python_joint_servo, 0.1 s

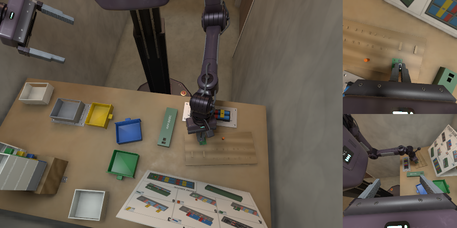R joints -38 73 60 141 -69 45 -109, 299 -173 449, 1 81 -59, 97 -14 -19, 110. L joints -5 13 -11 95 -12 -68 34, 480 212 42, 33 4 -94, 12 -99 0, 6. Torso joints 874. Base. Camera 692 113 806, -40 -3 -92, 4 100 -5
right.servo_j([-0.668, 1.278, 1.040, 2.458, -1.207, 0.789, -1.896])
right.gripper.move(0.110)
left.servo_j([-0.093, 0.228, -0.194, 1.656, -0.217, -1.188, 0.585])
left.gripper.move(0.006)
torso.move(0.874)
base.move(0.000, 0.000, 0.000)

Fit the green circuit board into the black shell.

right.servo_j([-0.668, 1.276, 1.041, 2.459, -1.208, 0.790, -1.896])
left.servo_j([-0.109, 0.212, -0.162, 1.721, -0.248, -1.241, 0.576])
left.gripper.move(0.000)
